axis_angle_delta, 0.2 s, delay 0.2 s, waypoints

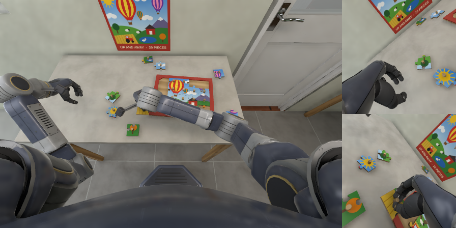R 428 137 77, 0 1 -100, 88 48 0, 5, tips 15 37 124, 24 58 125, 7 56 125, -10 41 61, -21 40 56. L 444 427 136, 0 0 -100, -100 0 0, 26, tips 15 -26 124, 24 -68 125, 6 -67 125, -10 -40 66, -21 -40 59. Base. Head 0 62. Camera 97 2 636, 47 0 -88, 0 -100 0

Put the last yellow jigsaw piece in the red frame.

right position: 2.4 -4.2 -0.3; rotation: -0.09 0.08 0.99 1.7; gripper: 0.0; thumb: 0.0 0.2 -0.1; index: 0.0 -0.1 0.0; middle: 0.0 -0.2 -0.1; ring: 0.0 0.0 0.0; little: 0.0 0.0 0.1
left position: 0.0 0.0 0.0; rotation: 0.88 -0.04 -0.47 0.3; gripper: 2.6; thumb: 0.0 -0.1 0.0; index: 0.0 0.0 0.0; middle: 0.0 0.0 0.0; ring: 0.0 0.0 0.0; little: 0.0 0.0 0.0
base: 0.0 0.0 0.0
